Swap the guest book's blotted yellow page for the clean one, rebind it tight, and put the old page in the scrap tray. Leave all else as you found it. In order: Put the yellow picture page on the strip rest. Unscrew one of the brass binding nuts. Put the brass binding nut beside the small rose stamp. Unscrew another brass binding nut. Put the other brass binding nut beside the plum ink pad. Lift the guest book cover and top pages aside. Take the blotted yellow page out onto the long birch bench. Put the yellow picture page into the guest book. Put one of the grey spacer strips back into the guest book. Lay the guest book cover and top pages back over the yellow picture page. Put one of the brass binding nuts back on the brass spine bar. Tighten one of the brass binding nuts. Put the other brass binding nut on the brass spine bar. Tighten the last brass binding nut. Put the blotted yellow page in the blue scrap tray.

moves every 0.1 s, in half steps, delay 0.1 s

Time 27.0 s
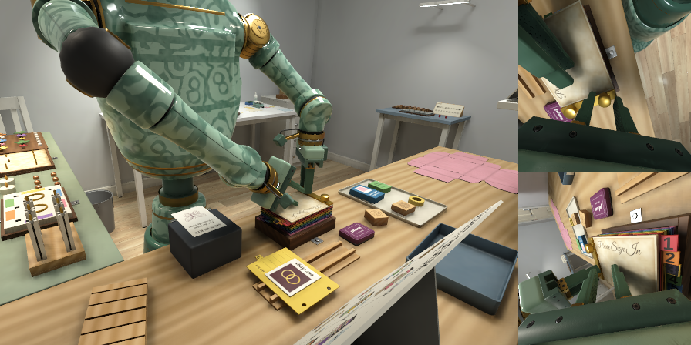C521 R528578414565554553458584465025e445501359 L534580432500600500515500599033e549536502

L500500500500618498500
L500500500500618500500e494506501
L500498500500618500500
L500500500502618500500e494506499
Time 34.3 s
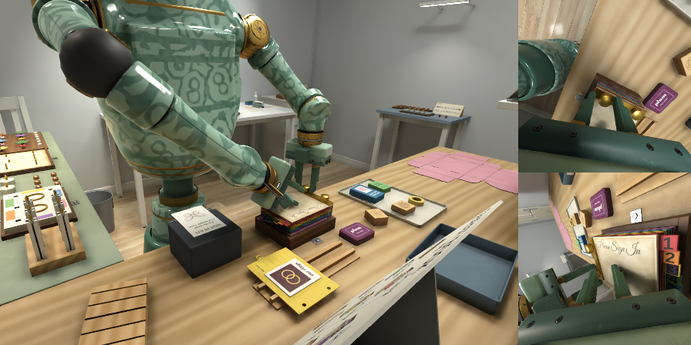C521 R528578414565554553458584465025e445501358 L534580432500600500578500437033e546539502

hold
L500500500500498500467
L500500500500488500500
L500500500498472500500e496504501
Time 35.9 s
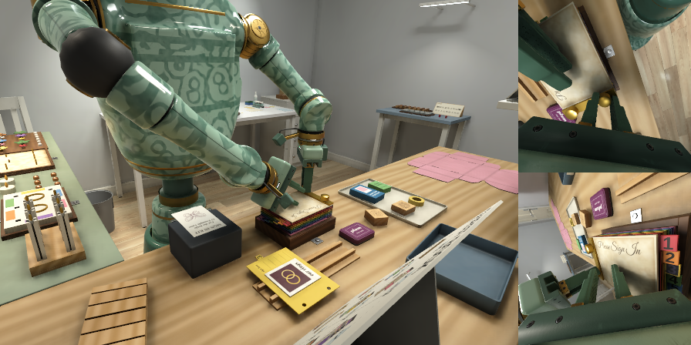C521 R528578414565554553458584465025e445501358 L534580432500600500476500597021e549536502

L498500500498382500500
L498500500498380502500
L498500500498380502500e502498500
L498500500500382502500
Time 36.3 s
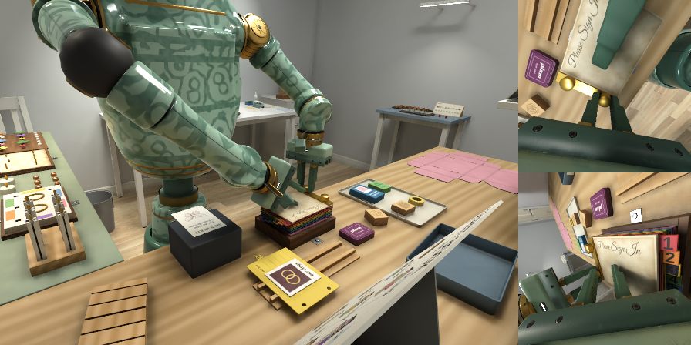C521 R528578414565554553458584465025e445501359 L534580432501600500409501542021e550535502

L498500500500382502500e502498500
L500500500498382500500
L500500500498382500500
L500500500498380502500e502498500
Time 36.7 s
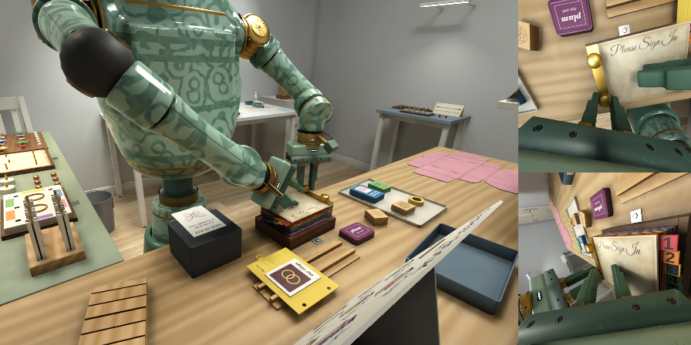C521 R528578414565554553458584465025e445501359 L534580432501600500406501466021e551534502

L500500500498380502500
L500500500498382500500
L500500500498382500500e500498500
L500500500498390502500
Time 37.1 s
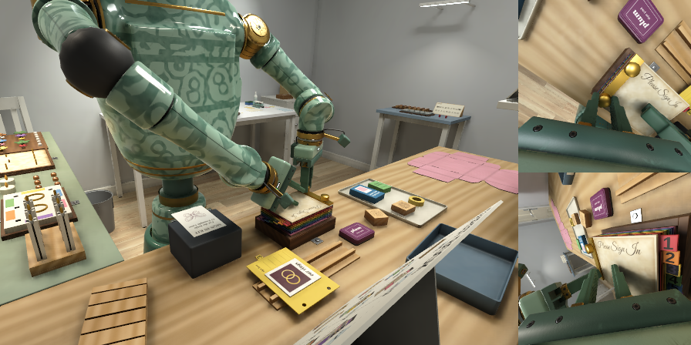C521 R528578414565554553458584465025e445501359 L534580432501600500479500402021e552533502

L500500500498430502500
L500500500500474500500
hold
hold
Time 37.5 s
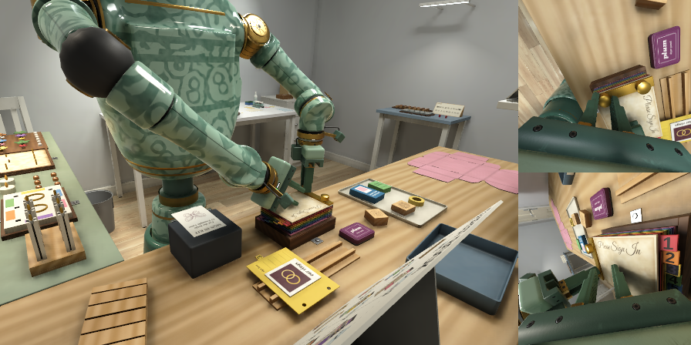C521 R528578414565554553458584465025e445501359 L534580432500600500510500401021e552533502

L500500500500512500512
L500500500500530500500
L500500500500566500500e496506501
L500500500500600500500
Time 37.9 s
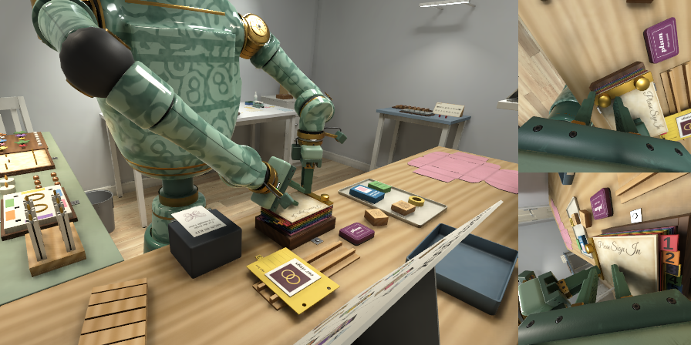C521 R528578414565554553458584465025e445501359 L534580432500600500484500401033e552533502

L500498500500616498500e496506501
L500498500500618498500
L498500500502618500500e496506499
L500500500502618500500
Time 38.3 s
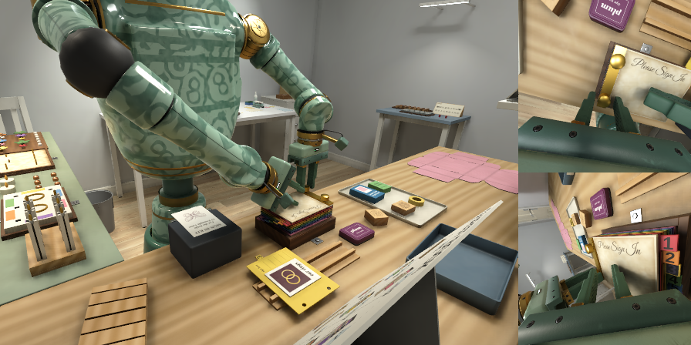C521 R528578414565554553458584465025e445501358 L534580432500600500414500450033e551534502

L500500500500618498500
L500498502500620498500e494506501
L500498502502620498500
L500500500502620500500
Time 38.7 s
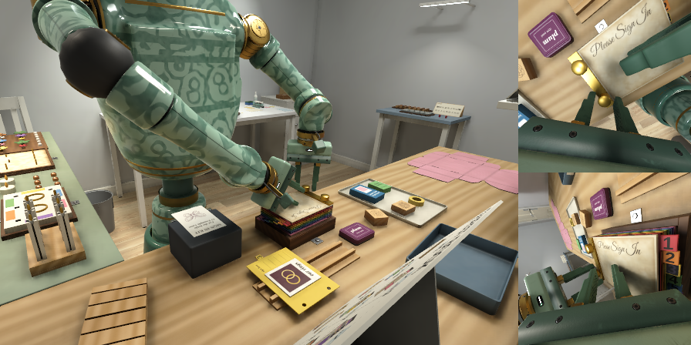C521 R528578414565554553458584465025e445501358 L534580432500600500407501536033e550535502

L500500500502618500500e494506499
L500500500500618500500
L500500500500618498500
L500500500500618498500e494506499
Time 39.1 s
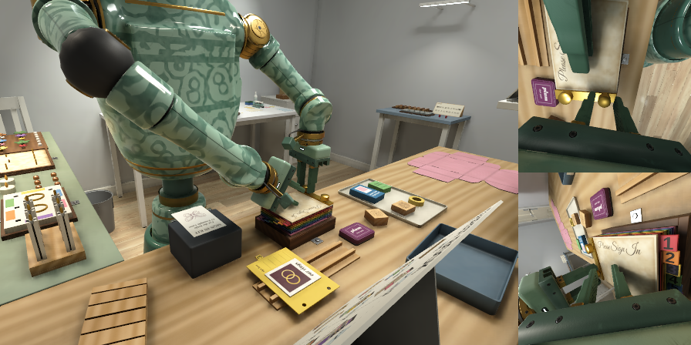C521 R528578414565554553458584465025e445501358 L534580432500600500470500595033e549536502

L500498500500620500500
L500500500502618500500e492508501
L500500500500618498500
L500500500500618498500
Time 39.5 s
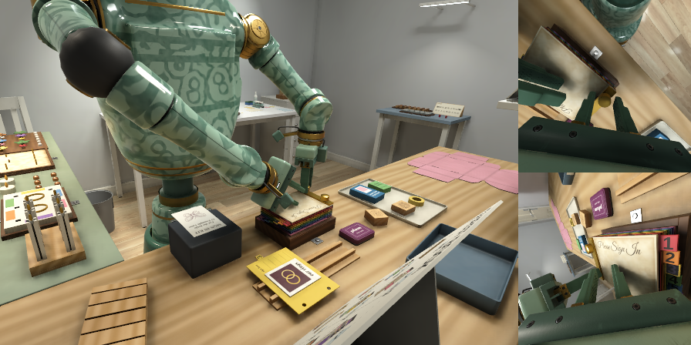C521 R528578414565554553458584465025e445501359 L534580432500600500546500589033e548537502

L500498500500620500500e494506501
L500498500502620500500
L498500500500618498500e492508499
L500500500500618498500
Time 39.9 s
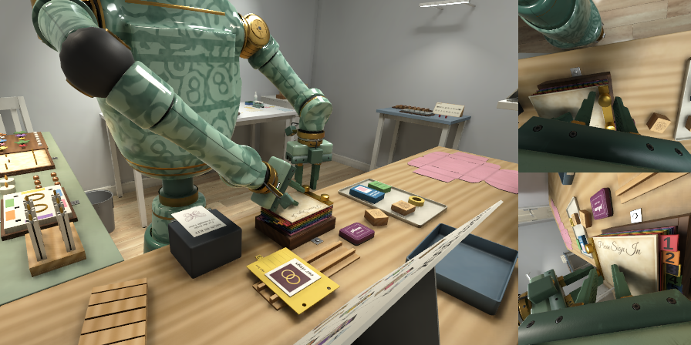C521 R528578414565554553458584466025e445501359 L534580432500600500600500508033e546539502

L500500502502620500500e492508501
L500500500502610500500
L500500500500568500500
L500500500500524500500
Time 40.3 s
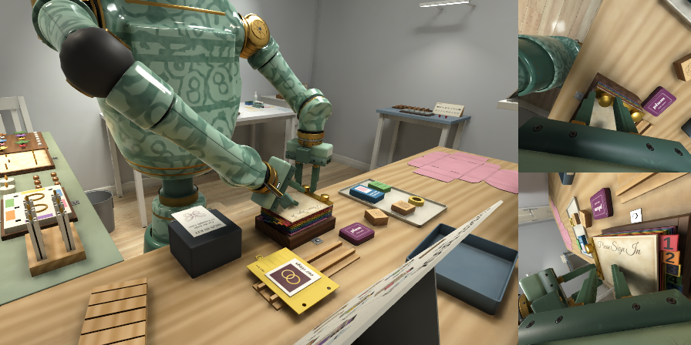C521 R528578414565554553458584466025e445501359 L534580432500600500579500439033e545540502

L500500500500504500500
hold
hold
L500498500500488500467
L500498500500470500500
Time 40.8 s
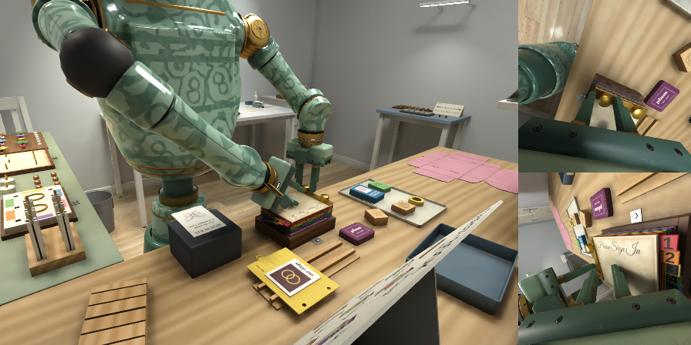C521 R528578414565554553458584465025e445501359 L534580432500600500578500438033e546539502

L500500500500434500500e502500502
L500500502498400500500
L500500502498384500500e504496503
L500500502500382500500
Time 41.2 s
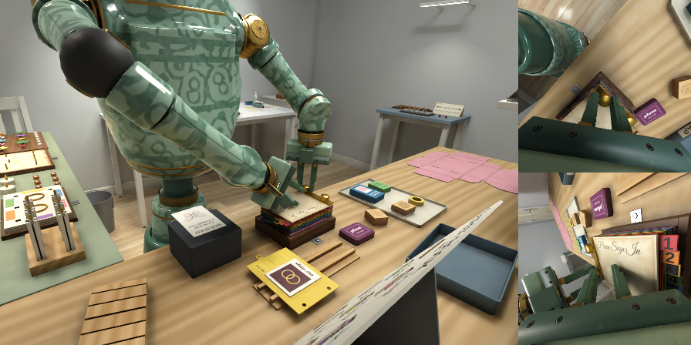C521 R528578414565554553458584466025e445501359 L534580432500600500600499490021e546539502

L500500502500382502500e506494499
L500500502498380502500
L498500502498380500500e504496501
L498500502500380500500
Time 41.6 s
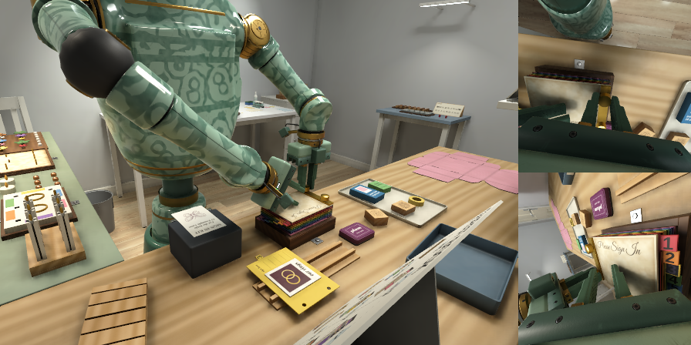C521 R528578414565554553458584466025e445501358 L534580432500600499570500572021e548537502

L498500500500382502500e504496499
L498500500500382502500
L498500500498382502500e502496500
L498500500498380502500
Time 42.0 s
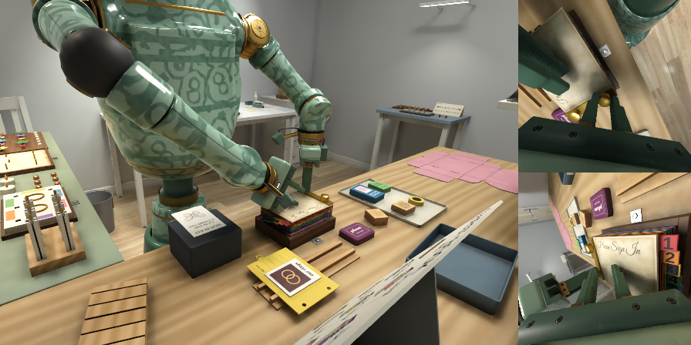C521 R528578414565554553458584465025e445501359 L534580432501600500488500599021e549536502

L498500500498380502500e502498500
L498500500498382500500
L498500500498382500500
L498500500498382502500e502498500
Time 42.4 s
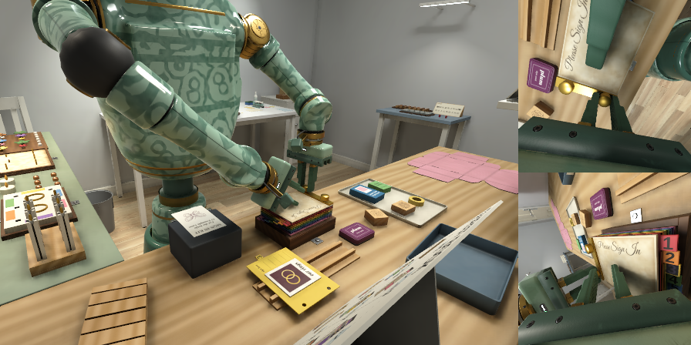C521 R528578414565554553458584465025e445501358 L534580432501600500415501552021e550535502

L498500500498382502500
L500500500500380502500e502498498
L500500500500380502500
L500500500498382500500
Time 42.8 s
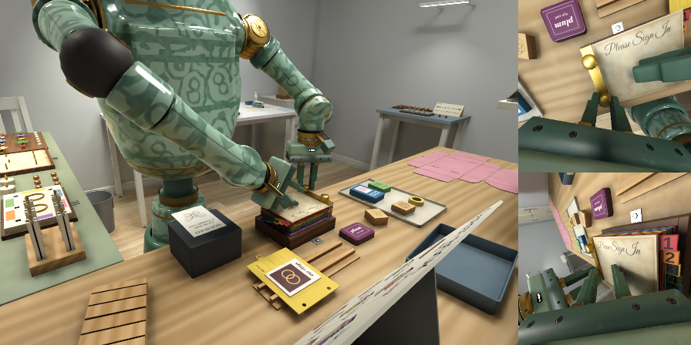C521 R528578414565554553458584465025e445501358 L534580432500600500403500476021e551534502

L500500500498382500500e500498500
L500500500498380502500
L500500500498380502500
L500500500498388500500e502498500
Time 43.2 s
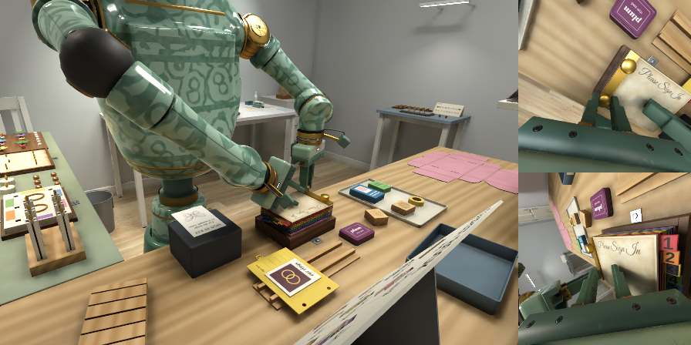C521 R528578414565554553458584465025e445501359 L534580432500600500468500405021e552533502

L500500500500430500500
hold
hold
hold
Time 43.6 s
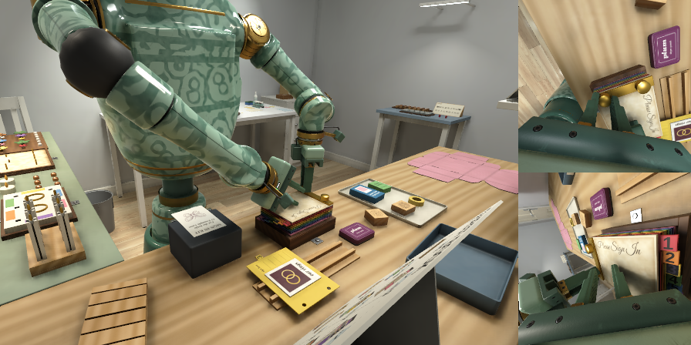C521 R528578414565554553458584465025e445501358 L534580432500600500510500400021e552533502

L500500500500512500512
L500500500500530500500
L500500500500564500500
L500500500500598500500e494506501
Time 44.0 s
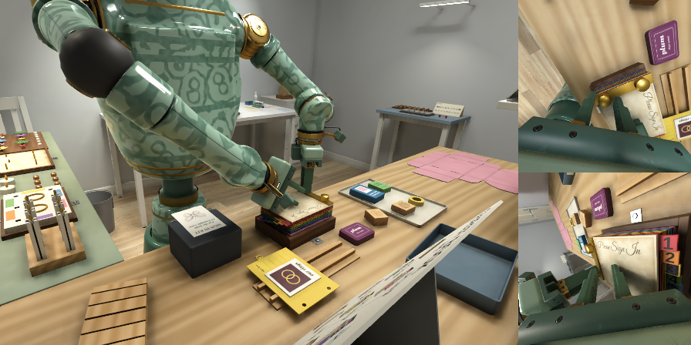C521 R528578414565554553458584465025e445501358 L534580432500600500493500400033e552533502

L500500500500612500500
L500498500500616500500
L500498500502616498500e496506499
L500500500502616498500
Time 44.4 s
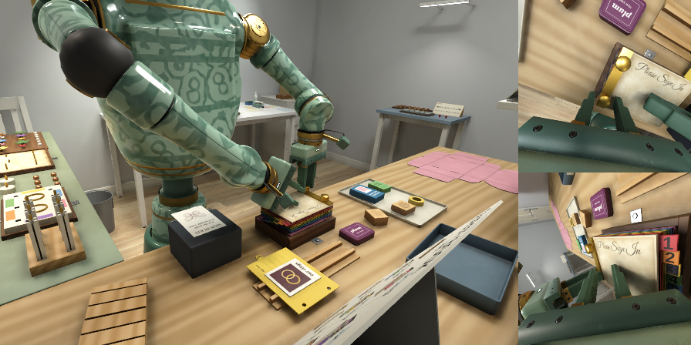C521 R528578414565554553458584465025e445501359 L534580432500600500421500439033e551534502

L500500500500616500500
L500498500500616500500e496506501
L500498502500616498500
L498500500502616498500
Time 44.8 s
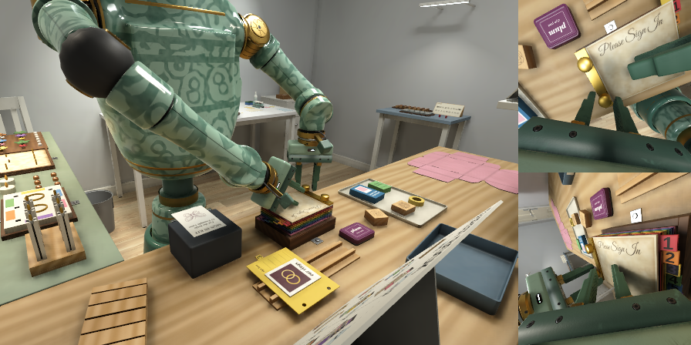C521 R528578414565554553458584465025e445501358 L534580432500600500402500521033e550535502

L500500500502616498500e492506499
L500500500500616500500
L500500500500616500500
L500500500502616498500e494508499
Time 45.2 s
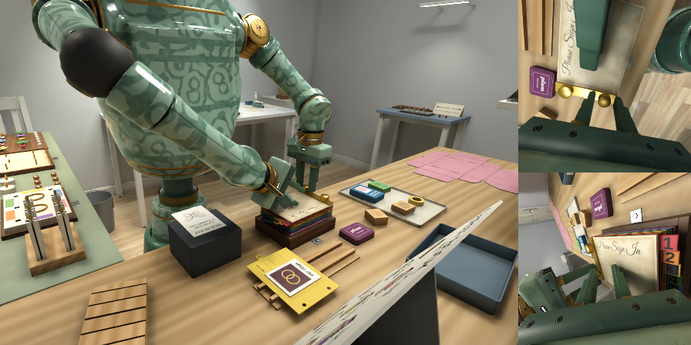C521 R528578414565554553458584465025e445501359 L534580432500600500454500589033e549536502

L500500500502616498500
L500500500500616500500
L500498500500616500500e494506503
L500500502500616498500
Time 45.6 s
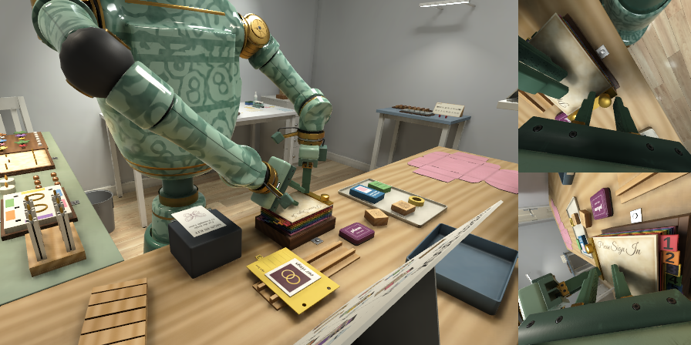C521 R528578414565554553458584466025e445501359 L534580432500600500539500592033e548537502

L500500500500616498500e494508501
L500500500502616500500
L498500500502616500500e494506499
L500498500500616500500
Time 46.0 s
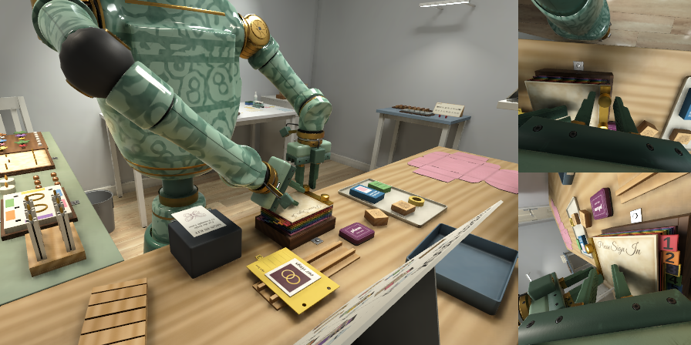C521 R528578414565554553458584466025e445501358 L534580432500600500596500529033e547538502

L500498500500614500500e492508501
L500500500500606498500
L500500500500568498500
L500500500500526500500
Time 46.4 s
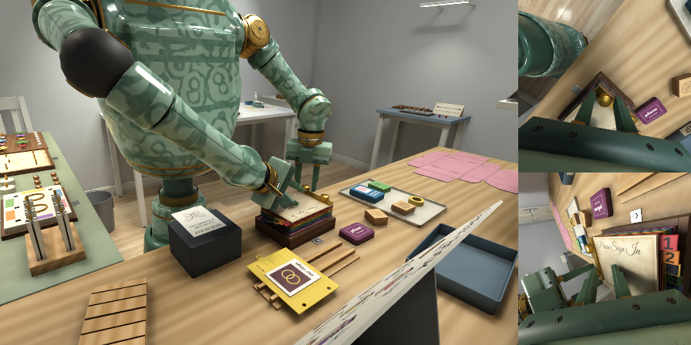C521 R528578414565554553458584466025e445501358 L534580432501600500588499452033e546540502

hold
hold
L500498500500486500467
L500498500500470500500
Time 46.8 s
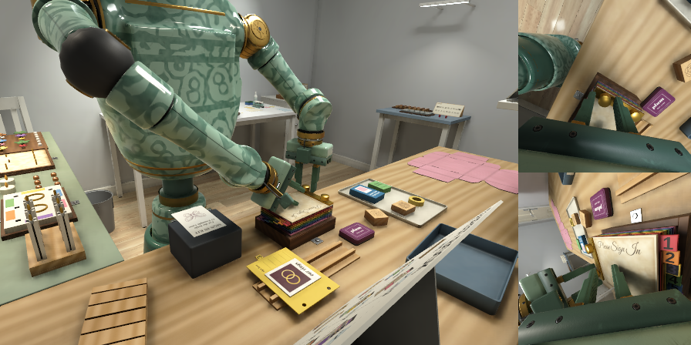C521 R528578414565554553458584465025e445501358 L534580432500600500586500449033e546539502

L500500500500434500500e500500500
L500500502500400500500
L500500502500386500500e504496501
L500500502498382502500
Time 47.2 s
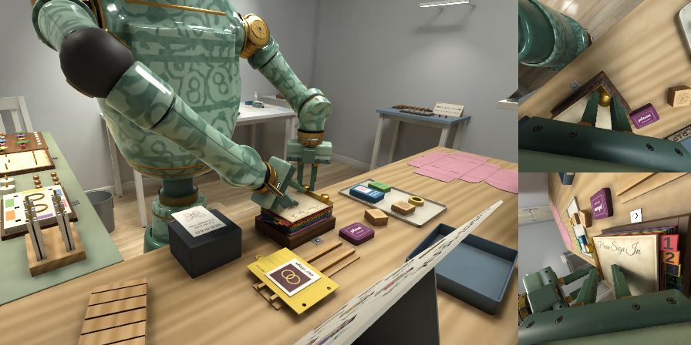C521 R528578414565554553458584466025e445501359 L534580432501600500600499503021e546539502

L500500502498382502500
L498500502500382500500e506496499
L498500500500382500500
L498500500500382502500e504496501
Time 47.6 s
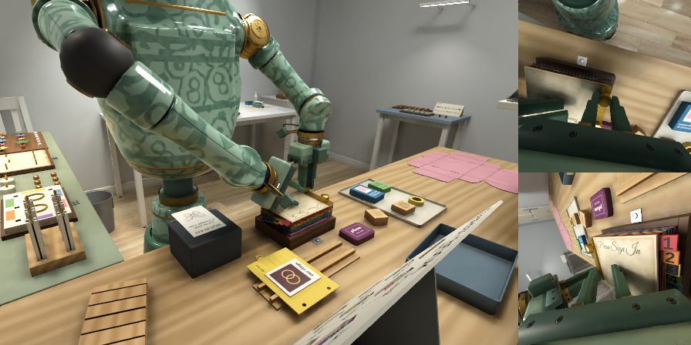C521 R528578414565554553458584466025e445501358 L534580432501600500569500573021e548538502

L498500500498382502500
L498500500498382500500
L498500500498382502500e504496501
L498500500498382502500
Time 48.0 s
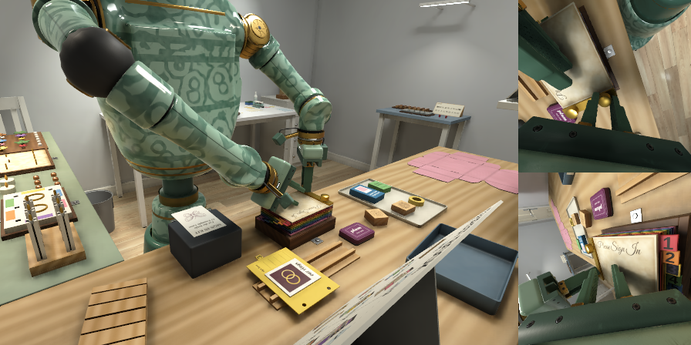C521 R528578414565554553458584465025e445501359 L534580432501600500476500597021e549536502

L498500500498380502500e502498500
L498500500498380502500
L498500500498382502500e502498500
L498500500500382500500
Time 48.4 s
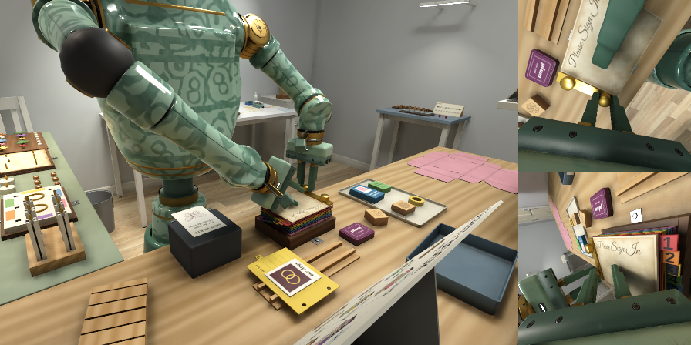C521 R528578414565554553458584465025e445501358 L534580432500600500409500542021e550535502

L500500500500382500500e502498498
L500500500498382502500
L500500500498382500500
L500500500498382500500e502496500
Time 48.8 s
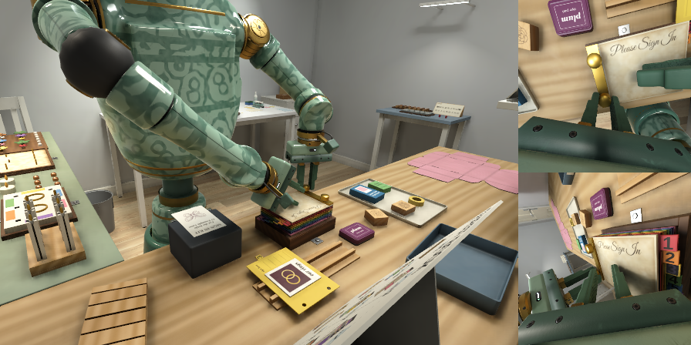C521 R528578414565554553458584465025e445501358 L534580432500600500410500456021e551534502

L500500500498382502500
L500500500498390502500
L500500500500432500500
L500500500500476500500
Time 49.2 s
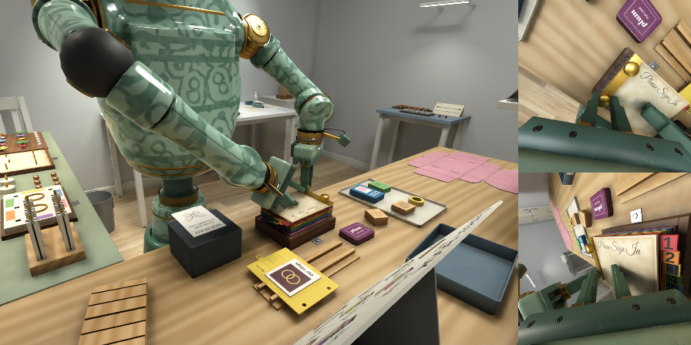C521 R528578414565554553458584465025e445501359 L534580432500600500471500404021e552533502

L500496500e496504499
L500492500
hold
hold
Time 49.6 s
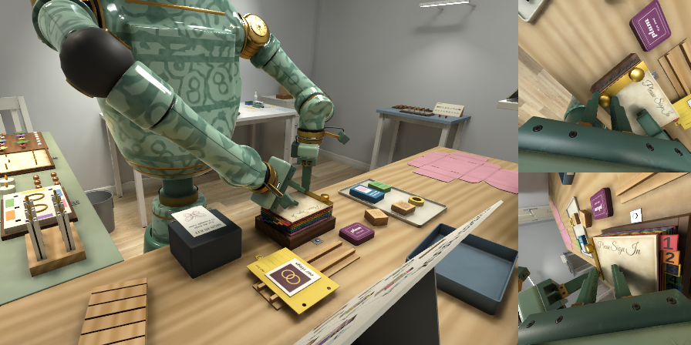C521 R528578414565554553458584465025e445501359 L534579432500600500475500403021e552533502

hold
L504482503500506500500
L512466504500516500500
L533474511502550500500
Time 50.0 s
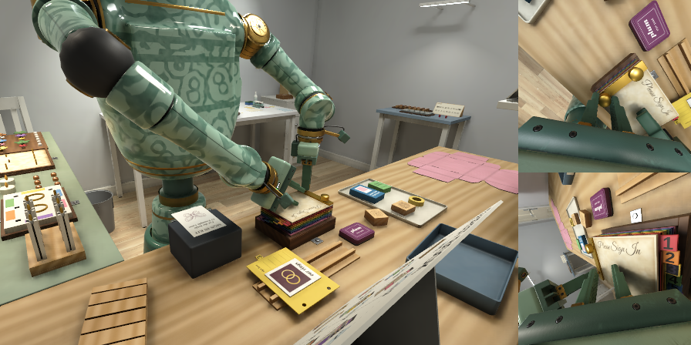C521 R528578414565554553458584466025e445501359 L535578432500600500474500404021e553532502

L554494516502584500500e503494525
L564512519500600500500e491506533
L568526521500606498500e487510533
L568544520500608498500e482516526
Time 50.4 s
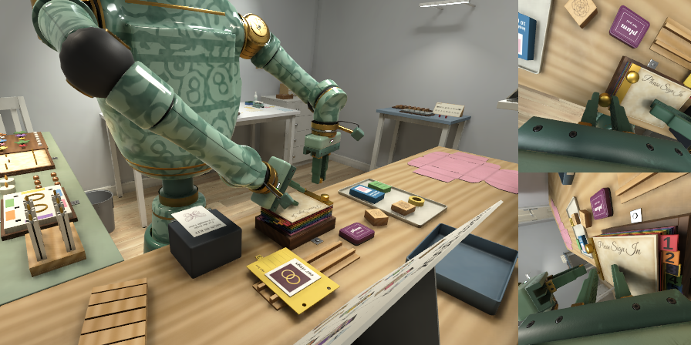C521 R528578414565554553458584465025e445501358 L547576436500600500421499439021e553531508

L568560520500606498500
L568568520500608498500
L566568519500602498500
L552562515500580498500
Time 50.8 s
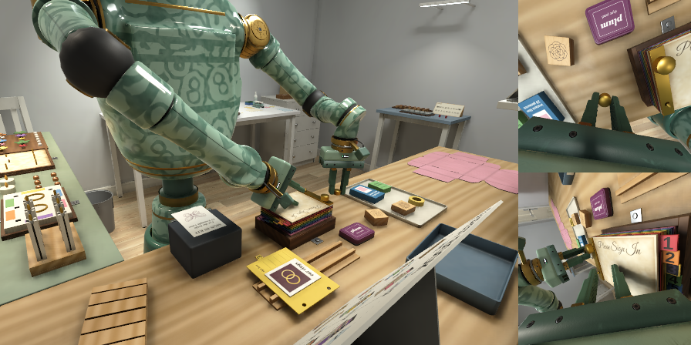C521 R528578414565554553458584465025e445501358 L560588440499600500400499504021e550533511

L533554509498552498500
L514538502498526498500
L502522500
L500510500500502498500
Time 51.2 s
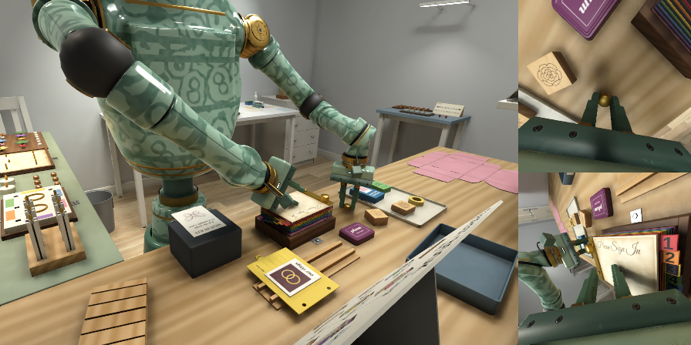C521 R528578414565554553458584465025e445501359 L568600442500600500411500546021e548536511

hold
hold
L498502500500500500512
hold
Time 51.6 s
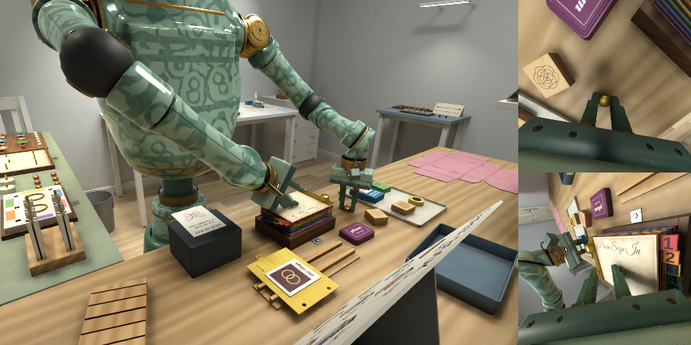C521 R528578414565554553458584465025e445501359 L568600442500600500411500546023e548536511

hold
L500500500
L500496500
L498478500
L496458497500504500500
